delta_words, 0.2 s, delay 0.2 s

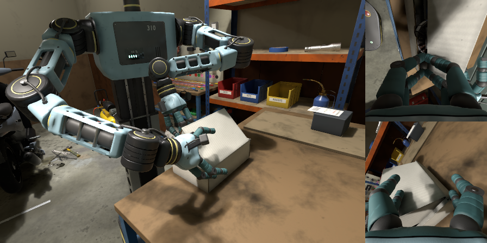R 64 292 462, 73 41 55, 16 67 -72, 98, tips 19 -58 131, 19 57 131, -19 58 131, -19 -57 131. L -12 285 576, 32 89 -32, 62 -45 -64, 0, tips 18 2 128, 19 -6 131, -19 -7 130, -19 1 129. Base. Camera 1257, -2 39 92, 100 6 0

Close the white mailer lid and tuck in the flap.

R right 1 down 2 away 4 tipnear 3 ccw 2 tipright 1t500500500i500500500m500500500r500493498 L right 1 down 10 near 2 tipnear 2 ccw 1 tipright 2t500472479i500547455m500545458r500459460 B500500500
